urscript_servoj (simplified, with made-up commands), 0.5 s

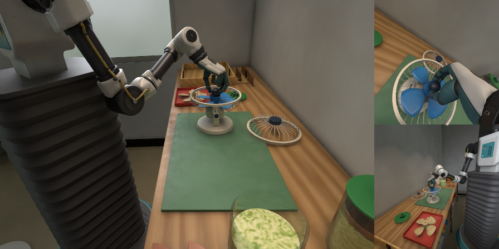R joints 11 8 107 -22 -97 52, 441 -355 178, 1 1 -100, 51 -86 -1, 24, tips 16 28 124, 24 66 126, 7 68 125, -10 42 56, -22 42 51. Torso joints 433. Base. Camera -258 -802 490, 66 57 -49, 63 -77 -5
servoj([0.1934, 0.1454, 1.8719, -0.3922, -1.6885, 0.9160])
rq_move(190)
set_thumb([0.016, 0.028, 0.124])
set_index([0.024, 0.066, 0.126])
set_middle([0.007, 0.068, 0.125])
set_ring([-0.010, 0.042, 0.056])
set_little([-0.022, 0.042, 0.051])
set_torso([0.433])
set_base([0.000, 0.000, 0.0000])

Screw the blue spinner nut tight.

servoj([0.3234, 0.0590, 1.6718, -0.6271, -1.8730, 1.2781])
rq_move(229)
set_thumb([0.016, 0.039, 0.121])
set_index([0.023, 0.059, 0.124])
set_middle([0.006, 0.061, 0.122])
set_little([-0.021, 0.041, 0.052])
set_base([0.000, 0.000, 0.0003])
